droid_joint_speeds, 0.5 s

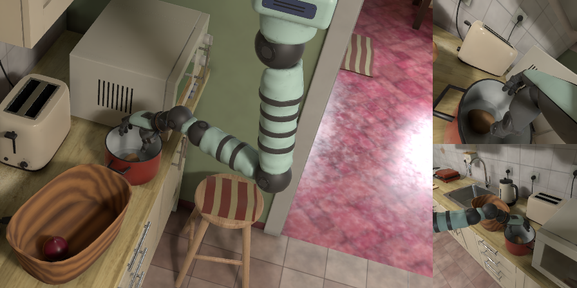R joints 26 -18 111 -1 -44 0, 367 -157 129, 18 -9 -98, 89 -41 20, 71, tips 15 3 124, 24 90 126, 5 90 126, -15 90 122, -36 86 110. Torso joints 533. Camera -22 1228 1460, 7 -74 -67, -96 -23 15

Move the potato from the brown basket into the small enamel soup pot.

[0.06, -0.28, 0.52, -0.09, 0.01, 0.03, 0.25, 0.000, 0.000, 0.000, 0.000, 0.000, 0.000, 0.000, 0.000, 0.000, 0.000, 0.000, 0.000, 0.000, 0.000, 0.000, 0.000]
